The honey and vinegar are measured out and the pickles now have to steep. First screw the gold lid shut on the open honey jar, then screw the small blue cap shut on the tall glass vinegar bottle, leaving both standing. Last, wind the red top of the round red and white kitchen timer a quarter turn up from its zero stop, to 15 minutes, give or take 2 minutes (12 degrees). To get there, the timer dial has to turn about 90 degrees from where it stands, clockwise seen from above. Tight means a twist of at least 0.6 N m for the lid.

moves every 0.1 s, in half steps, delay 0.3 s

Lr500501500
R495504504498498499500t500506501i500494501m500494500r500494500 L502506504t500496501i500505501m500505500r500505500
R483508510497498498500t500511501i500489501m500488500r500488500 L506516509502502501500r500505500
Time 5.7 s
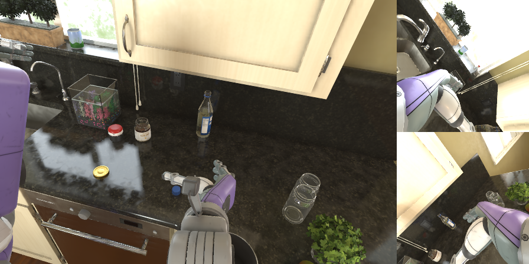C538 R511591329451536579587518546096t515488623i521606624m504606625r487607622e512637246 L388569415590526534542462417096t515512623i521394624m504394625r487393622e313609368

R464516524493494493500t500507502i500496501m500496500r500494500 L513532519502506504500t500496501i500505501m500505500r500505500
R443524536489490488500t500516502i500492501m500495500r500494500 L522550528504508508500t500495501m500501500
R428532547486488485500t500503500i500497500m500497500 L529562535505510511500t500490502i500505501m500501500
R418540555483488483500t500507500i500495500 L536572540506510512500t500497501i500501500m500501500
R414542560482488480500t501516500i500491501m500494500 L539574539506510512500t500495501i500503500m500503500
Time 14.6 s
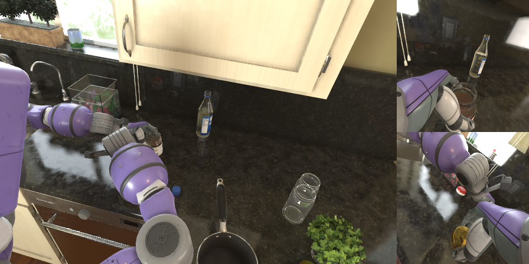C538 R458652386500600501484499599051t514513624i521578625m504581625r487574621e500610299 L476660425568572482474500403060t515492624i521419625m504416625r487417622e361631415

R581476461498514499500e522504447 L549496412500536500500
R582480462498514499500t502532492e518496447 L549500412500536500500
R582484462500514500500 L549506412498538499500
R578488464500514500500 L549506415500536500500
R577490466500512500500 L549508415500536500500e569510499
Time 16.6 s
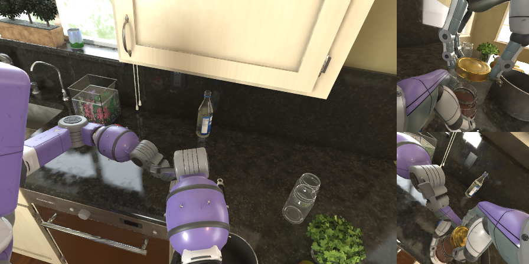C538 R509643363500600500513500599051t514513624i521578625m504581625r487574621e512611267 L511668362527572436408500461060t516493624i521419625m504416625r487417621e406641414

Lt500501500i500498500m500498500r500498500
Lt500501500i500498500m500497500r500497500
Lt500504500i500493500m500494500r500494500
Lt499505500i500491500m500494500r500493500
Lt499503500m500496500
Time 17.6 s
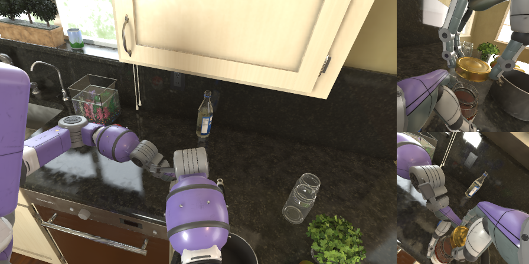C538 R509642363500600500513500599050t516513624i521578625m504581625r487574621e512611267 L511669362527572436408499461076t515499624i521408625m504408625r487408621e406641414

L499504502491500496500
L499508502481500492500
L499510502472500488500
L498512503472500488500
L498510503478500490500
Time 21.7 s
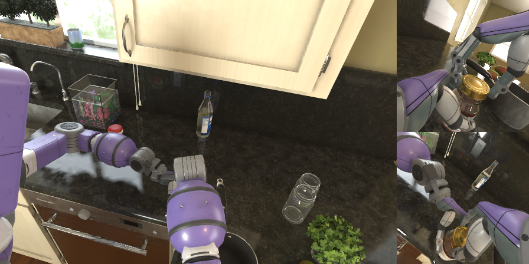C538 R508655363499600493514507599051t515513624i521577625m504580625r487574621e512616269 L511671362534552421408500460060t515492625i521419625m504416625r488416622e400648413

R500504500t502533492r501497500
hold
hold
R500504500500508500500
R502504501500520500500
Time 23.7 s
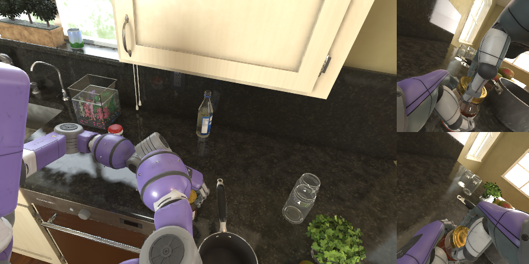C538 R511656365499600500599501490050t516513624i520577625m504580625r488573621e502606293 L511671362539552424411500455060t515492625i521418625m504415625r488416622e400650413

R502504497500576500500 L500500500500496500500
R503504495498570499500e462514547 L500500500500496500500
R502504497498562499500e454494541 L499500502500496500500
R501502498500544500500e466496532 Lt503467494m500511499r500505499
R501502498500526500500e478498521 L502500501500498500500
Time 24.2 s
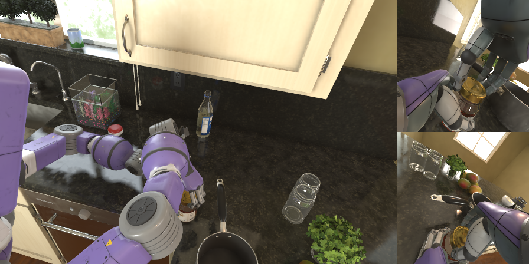C538 R512657364499600500568501427050t516513624i520577625m504580625r488573621e492605308 L511671362541551425412500452060t515492625i521418625m504415625r488416622e399651413

R501502498500514500500
hold
hold
Rt500526495i500487498m501491498r500498500 L499500502
Rt500509500i500496500m500497500r500499500
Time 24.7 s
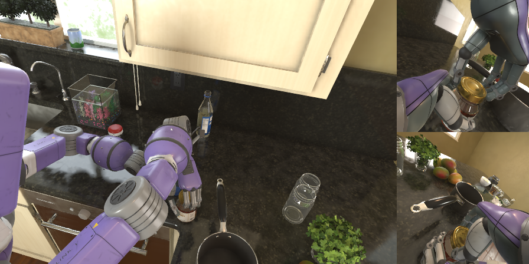C538 R512657363500600500537500407050t516512624i520577625m504579625r488573621e484604315 L511671362542552426413500451060t515492625i521418625m504415625r487416621e399652413

Rt500499500i500501500m500501500r500501500
Rt500499500m500501500
Rt501499500i499502500m500502500r500503500
Rt500499500i500502500m500502500r500503500
Rt500495500i500506500m500506500r500508500
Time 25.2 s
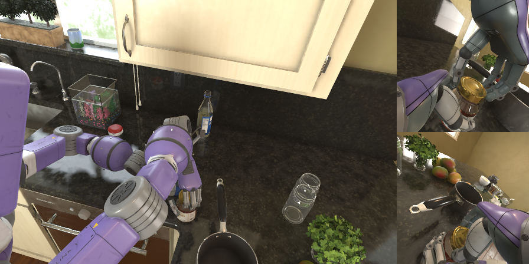C538 R512656363500600500537500407054t515510624i521578625m504581625r488574621e484604315 L511671362543552426413500450060t515492625i521418625m504415625r487416621e399652413

Rt500491499i500511500m500511500r500515500
Rt500491500i500512500m500511500r500515500
Rt500495500m500506500
hold
R499500502t499500500i501501500 L500500500
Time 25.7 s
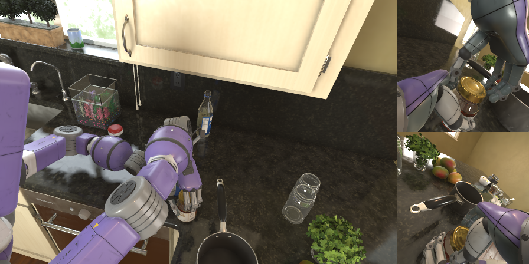C538 R512657363500600500537500407070t516503624i520587625m504589625r488586622e484604315 L511671362543552426413500450060t516492625i521418625m504415625r487416621e399652413

Rr500501500
Lt500467494r500505500
hold
Rt500499500
R500500500500498500500
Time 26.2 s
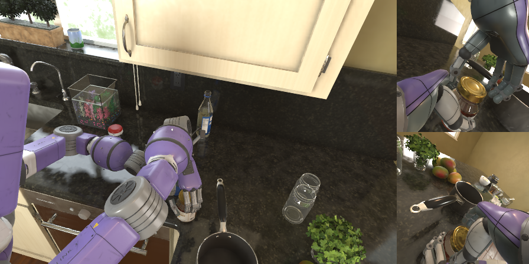C538 R512657363500600500537500407076t515502624i521593625m504593625r488593621e484604315 L511671362543552426413500450060t516492625i521418625m504415625r487416621e399652413

R500500500500494500500t500498500
R499500502500486500500
R496500502500470500500t499498500e520494478
R493500503500452500500e534496465
R496500502500436500500e545502453
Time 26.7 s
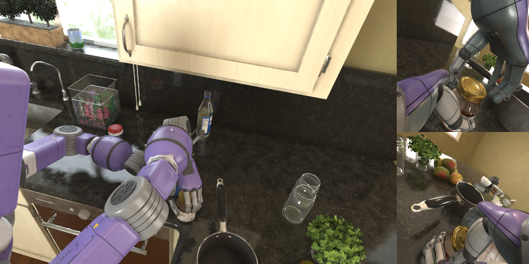C538 R512657363500600500539500408076t515501625i521593625m504593625r488593621e484604315 L511671362543552426413500450060t515492625i521418625m504415625r487416621e399652413

R498498503500426500500t500501500
R498498503500420500500e530468443
R496498502500418500500
R494500501500418500500
R496502499500420503500t497496499
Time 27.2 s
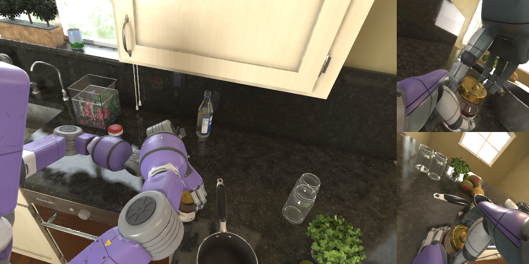C538 R511657364500600500577500437077t515500625i521593625m504593625r488593621e493602306 L511671362543552426413500450060t515492625i521418625m504415625r487416621e399651413

R496502499500420503500t497495499
R496500499500420500500
R496500499500418500500t501500500
R498502499502418501500t501501500
R500502497500420503500
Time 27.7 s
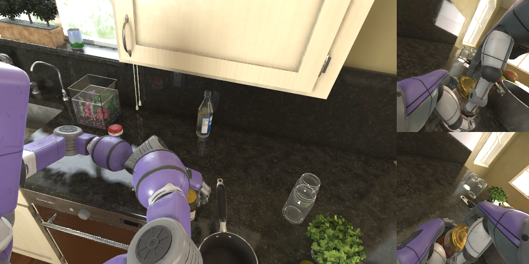C538 R510657364500600500599500516077t514500624i521593625m504593625r488593621e501597289 L511671362543552426413500450060t515492625i521418625m504415625r487416621e399652413

R500500497500422503500
R500500497502422501500
R500502497502424501500
R500502497499432502500
R498502499499444502500
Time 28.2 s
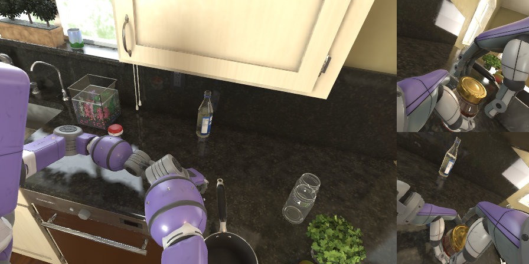C538 R509656364500600500560500580077t515501624i521593625m504593625r488593621e508602271 L511671362543552426413500450060t515492625i521418625m504415625r487416621e399652413

R500502500502462501500
R503502500502476501500
R500500500500488500500
Ri500502500
hold
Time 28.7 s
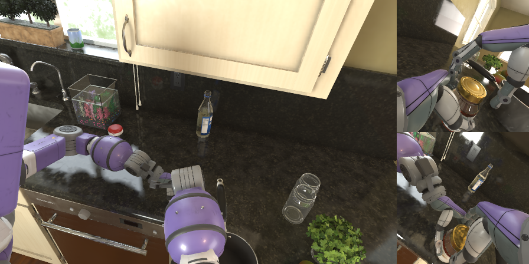C538 R509657363500600501513499599076t515501624i521592625m504593625r488593621e511609264 L511671362543551426413500450060t515492625i521418625m504415625r487416621e399652413

hold
R499500502t500506500i500496500m500495500r500495500
R499498502
Rt500506500i500496500m500495500r500495500
R502498501t500505500i500496500m500495500r500495500
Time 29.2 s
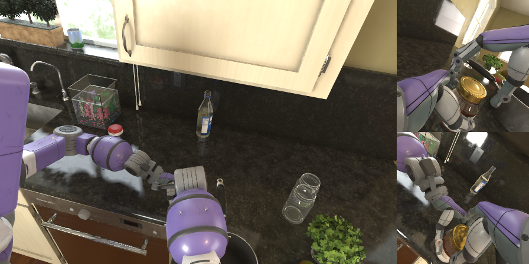C538 R509657363500600500510500599076t515501624i521592626m504593625r488593621e512610264 L511671362543551426413500450060t515492625i521418625m504415625r487416621e399652413

Rt500505500i500496500m500495500r500495500
Rt500505500i500496500m500495500r500495500
Rt500505500i500496500m500495500r500495500
Rt500504500i500495500m500495500r500495500
Rt500499500i500495500m501500500r500495500
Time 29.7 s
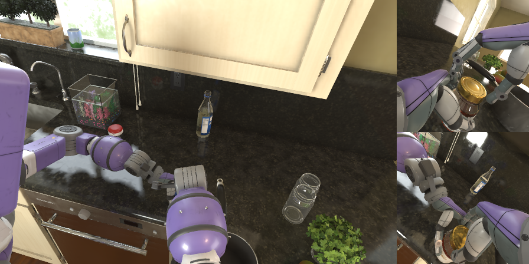C538 R509656363500600500510500599061t515509624i521586625m504585625r488585621e512610265 L511671362543552426413500450060t515492625i521418625m504415625r487416621e399652413

Ri500495500m500501500r500495500
Rt500506500i500498500m500498500
R500502500499504502500t501520498i500492499m500494499
R500502500500520500500t502531494i500485498m500490498
R500502500500538500500t502532493i500483497m500490498 L500500500500498500500
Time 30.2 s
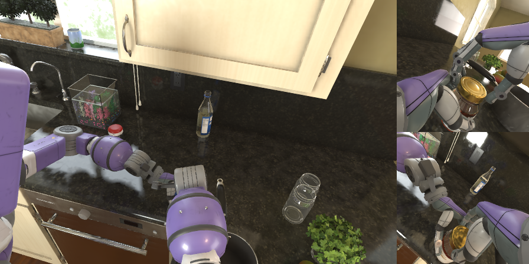C538 R509656363500600500510500599056t515510624i521581626m504582625r488578621e512610265 L511671362543552426413500450060t515492625i521419625m504415625r487416621e399652413

R500502503500558500500t503532493i499481497m500488498r500499500e489462516 L500500500500496500500
R502502504498574499500m500487498r500495499
R502502504498580499500 L499500502500496500500
R503502502500582500500t503532492
R503502502500582500500 L500500500499496502500
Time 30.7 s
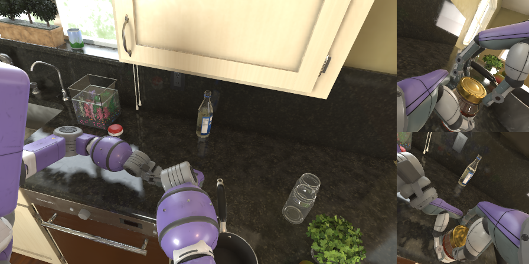C538 R509656364500600500543500590051t515514624i521580625m504581625r488576622e510606266 L511671362544552426414500449060t515492625i521418625m504415625r487416621e399652412

R503502502500580500500 L499500502498494499500
R503502502500580500500
R504502501500582500500 L499500502500496500500
R504502501498578499500e467492565
R503502500498574499500 L499500502500496500500
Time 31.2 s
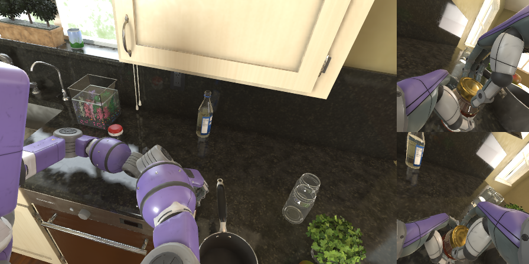C538 R510656364500600500590500544051t516514624i521579625m503581625r487574621e505598280 L511671362546551428416500446060t515492625i521418625m504415625r487416622e399654412

R503500500500562500500 L499500502500496500500
R503500500500550500500 L499500502499496502500
R501502498500544500500t507533492
R501502498500540500500t510534492i498484497 L499502504500496500500
R501502498499538502500t513534492i498485497 L499502504
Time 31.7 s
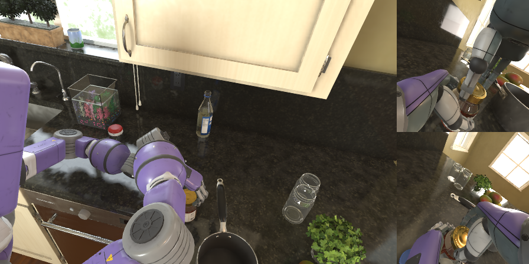C538 R511656364500600500596500473050t511514624i522578626m504581626r487575621e497598296 L511671362548551429417500444060t514492624i521418625m504415625r487416622e398655412

R500502497499540502500e479504530 L499502504500494500500
R498502499500534500500t516534492e486510524
R498500499500526500500 Lt506466494
R501502498499516502500t517534492i497488498m499488497e500520510 L501504506
R500502500
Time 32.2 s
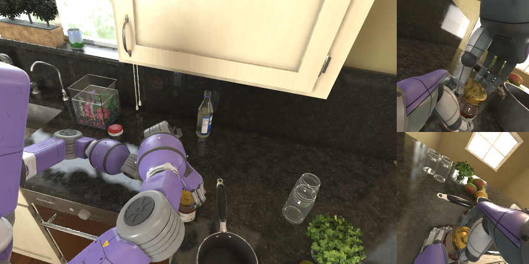C538 R511656364501600500581500441049t508514624i522576625m505581626r487577621e493600304 L511670362548551429417500444060t511493624i522420626m504416625r487415622e398655411

Rt518535491r500495499 Lt508465495i499515498
hold
R498502499502506501500 Lt509465495
R497502498502516501500t504528492i498488497m499487497r501493499
R497502498500522503500t498527492i499484496m500482496r501492499e498522513
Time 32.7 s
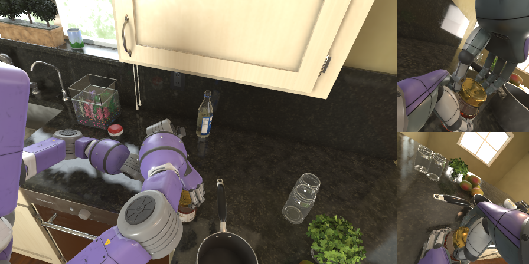C538 R511656364501600500576499435045t518517624i521574625m504581625r487577621e492602306 L511670362548551429417500444060t512493624i522420626m504416625r488415622e398655411

R497502498499516502500t494523493 L501504506499494502500
Rt492525492i500486497m500486497r501496500 L504504505t510463494i498512498m499508499
Rt491524492i500488497m500487497r501496499
hold
Rt494522493m500488498r501496499 Lt511463494i498511498
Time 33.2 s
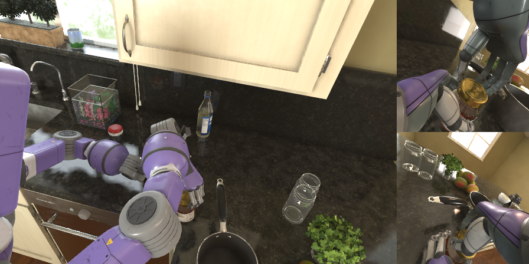C538 R512656364501600500568499427026t528529622i520566623m504575625r487575621e492605308 L510670362550551430418502442060t512495624i523422626m505418625r488417621e398656411

Rt493510498i499498500m500495499r501502501
Rt491486504i500515503m500510501r500513501
Rt490473503i500525502m500515501r501512501 Lt511463494
Rt489466500i500529500m500521499r500517500
Rt487470497m500515499r500512499 Lt506462493r500504500
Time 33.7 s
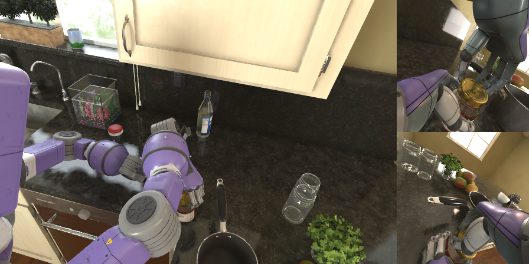C538 R512656364501600500568499427027t528529623i521567624m504576626r487577622e492605308 L510670362551551431419502442060t513495624i522422625m504418625r488417621e398657411

Rt493485497i500508499m500507499 Lt500466494i499517498m501509498
Rt497497500 Lt498467494
hold
Rt500501500 Lt497467494
hold
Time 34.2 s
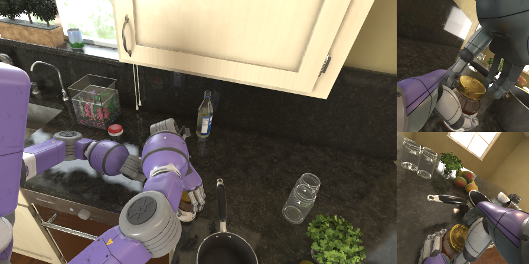C538 R511657364500600500568499427088t515494624i521598625m504598625r487597622e492605308 L511671363551551431419500441059t522491624i521418625m503417625r487419622e398656411

Lt496467494
Rt501500500
Rt501502500i500498500m500498500r500498500 Lt497475497i500513499m501508499r501503500
Rt501506501i500497501m500499500 Lt500491500i500504500m500503500r500501500
Rt501502500i500498500m500498500 Lt502500500i500499500m500499500r499500500
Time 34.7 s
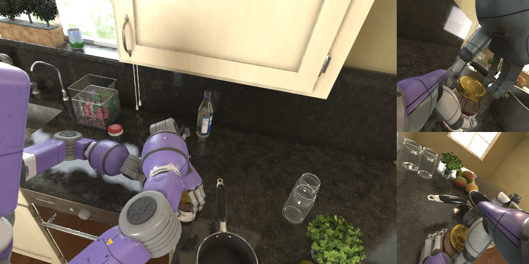C538 R511657364500600500568500427086t514496624i521598625m504598625r487598622e492605308 L511671362550551430419500441059t520492624i520418625m503416625r487418622e398656411

Lt502500500i500498500r500499500
Lt502500500i500498500m500498500r500498500
Rt500499500 Lt502501500i500497500m500497500r500497500
Lt501505500i500495500m500494500r500494500
Lt498507500i500492500m501492500r501491500
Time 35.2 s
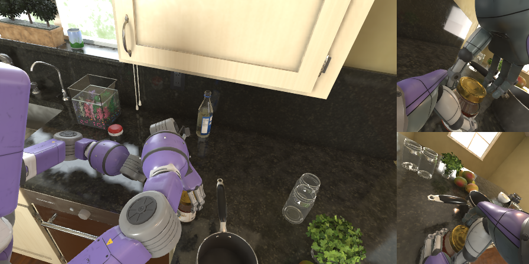C538 R511657364500600500568500427081t515499624i521595626m504596625r487596622e492605308 L511671362550551431419500441064t519495624i521417625m503415625r486417622e398656411

Lt496505500m501495500r501493500
Lt496501500m501498500
Lt497498500
hold
Lt499498500
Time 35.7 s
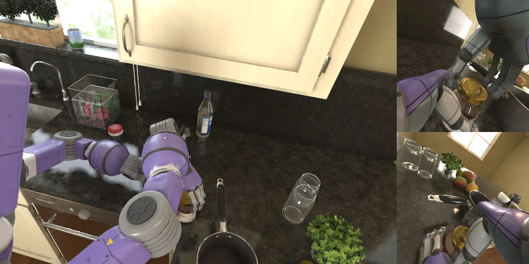C538 R511657364500600500568500427082t515498624i521595625m504595625r487596622e492605308 L511671362550551430419500441079t517502624i521409626m504407625r487407622e398656411

hold
R498500499500496500500
R497500498500484500500
R497498498500472500500e510478475
R497498498500458500500e507456466
R497498498499448502500e507450459
R498500496499442502500
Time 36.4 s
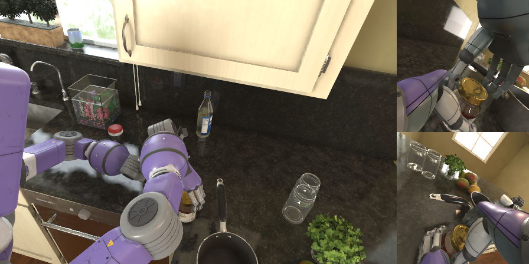C538 R511657364500600500572500431082t515498624i521595625m504595625r487596622e493605307 L511671363550551430419500441076t515499624i521408626m504407625r487407622e398656411

R497500498499438502500t495498500
R497502498500442500500t494496499
R498502499502450501500t493494499e525502457 Lt501499500
R499502502502462501500t495493498
R500500500500476500500t499497499
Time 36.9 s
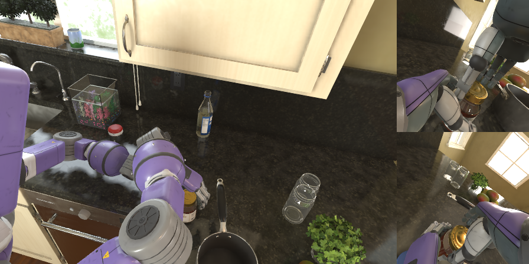C538 R510656363500600499597500477077t518503625i521595625m504595625r487596622e496596297 L511671362551551431419500441077t514500624i521408626m504407625r487407622e398657411

Rt502500500
Rt502502501
hold
Rt501501500
Rt501503500i500497500m500497500r500497500 Lt500497500i500502500m500503500r500502500
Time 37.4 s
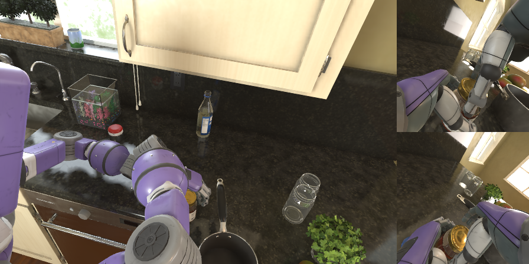C538 R510656363500600500600500501083t513497624i521595625m504595625r487596622e500596289 L511671362550551430419500441076t515499624i521408626m504407625r487407622e398656411

Rt501504500i500495500m500495500r500495500 L498500499t500495500i500504500m500505500r500504500
Rt500505500i500495500m500495500r500495500 L497500498t500495500i500504500m500505500r500504500
R500502497t500505500i500495500m500495500r500495500 L495500497t500495500i500504500m500505500r500504500
Rt500505500i500495500m500495500r500495500 Lt500495500i500504500m500505500r500505500
Rt500505500i500495500m500495500r500495500 L498500499t500495500i500504500m500501500
Rt500505500i500495500m500495500r500495500 Lt499500500i500504500r500505500
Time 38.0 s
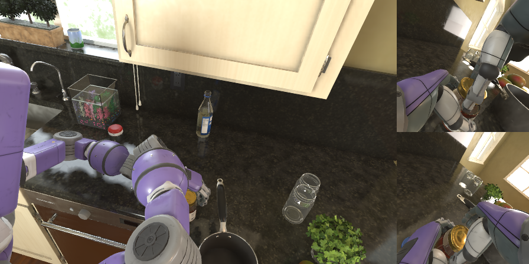C538 R510656363500600500600500501074t515502624i521591625m504591625r487591621e500596290 L511671362550551430419500441068t515495624i521412625m504411625r487410622e398656411

Rt500504500i500495500m500495500r500495500 Lt500494500i500502500m500502500r500501500
Rt500504500i500495500m500495500r500495500 Lt501482499i500509500m500506500r500502500
Rt500504500i500495500m500495500r500495500 Lt502469496i500515499m500510499r500503500
Rt500499500i500499500m500495500r500495500 Lt502467494i500517498m500511498r500505500
Rt500501500m499500500r500495500 Lt502467494i500518498m500512498
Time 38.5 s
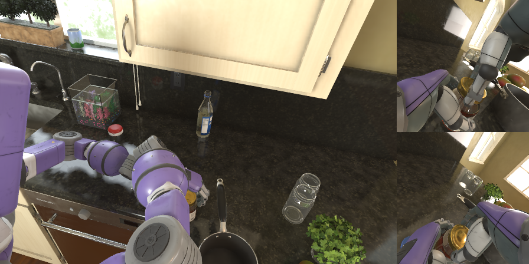C538 R510657363500600500600500501059t515509624i521583625m504583625r488584621e500596289 L510671362550551430419500441064t515493624i521415625m504413625r487415622e398657411

Rt501513499i500493499m500497499
Rt502526496i500486498m500494498
Rt502533493i499482497m500491498 Li499517498
R500500500
R500500500500504500500t502532493i499480497m501488498r500497500
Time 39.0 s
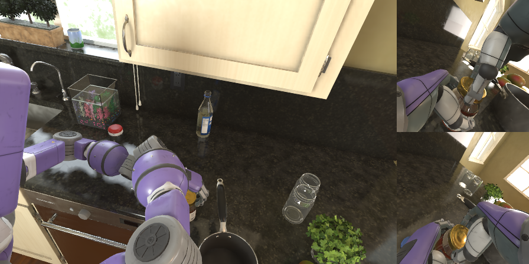C538 R510657363500600500600500501055t515511624i521581625m504580625r488576622e500596289 L510671362550551430419500441060t516490625i521417625m504414625r487415622e398657411

R501500498500514500500
R501500498500522500500
R500502500500528500500
R500502500499530502500
R498500499499526502500t508532493
